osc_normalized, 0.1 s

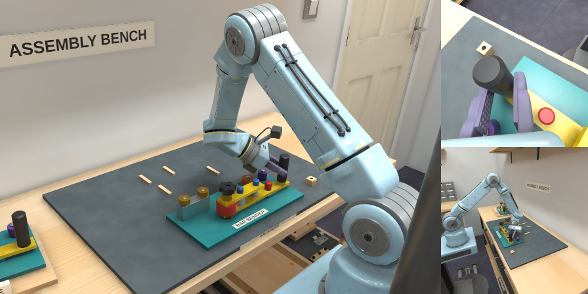R 416 -182 81, -62 -60 -50, -70 72 0, 24. Base. Camera -161 614 622, 64 -63 -44, -68 -73 5

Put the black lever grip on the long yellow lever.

[-0.001, 0.000, -0.007, 0.000, 0.000, 0.000, 0.62, 0.000, 0.000, 0.000]
